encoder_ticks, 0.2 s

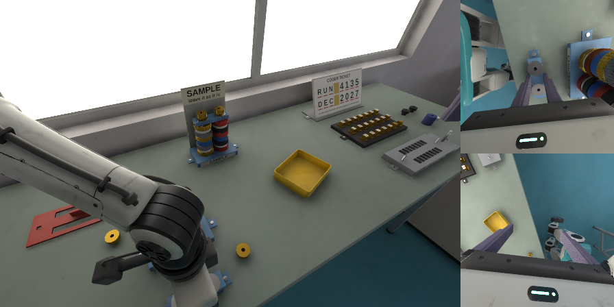R joints 158 68 -121 106 -58 115 -49, 327 -367 1172, 0 0 -100, -100 3 0, 128. L joints 110 16 -117 130 93 -62 41, 272 50 874, 0 0 -100, 92 39 0, 32. Torso joints 351. Base. Head -4 41. Camera 154 -6 1328, 75 -6 -66, -8 -100 0
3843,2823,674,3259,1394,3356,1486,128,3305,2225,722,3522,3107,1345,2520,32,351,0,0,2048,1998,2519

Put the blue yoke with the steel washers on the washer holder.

3843,2823,674,3259,1394,3356,1486,128,3304,2225,721,3522,3105,1346,2520,46,351,0,0,2048,1998,2519
